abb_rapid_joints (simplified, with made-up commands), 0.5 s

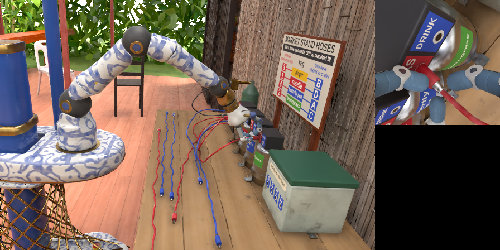R joints 20 40 29 88 135 -22 33, 735 -6 180, 62 1 -78, -78 -1 -62, 23, tips 0 -19 132, 17 10 132, -17 10 132. Torso joints 499. Base. Camera 404 -1018 606, 7 93 -36, 100 -4 7
MoveAbsJ [20.3,39.8,28.9,87.6,135.2,-22.1,32.7], v10, fine, tool0;
g_MoveTo 23.3;
Set_thumb [0.0,-19.1,131.7];
Set_index [17.4,9.8,132.1];
Set_middle [-17.2,10.0,132.2];
Set_torso [499.4];
Set_base [0.0,0.0,0.0];

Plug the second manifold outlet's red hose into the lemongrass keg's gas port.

MoveAbsJ [20.8,38.3,29.1,89.5,135.3,-21.6,33.1], v20, fine, tool0;
g_MoveTo 34.2;
Set_thumb [0.0,-25.6,132.9];
Set_index [21.4,11.8,132.1];
Set_middle [-21.2,12.0,132.2];
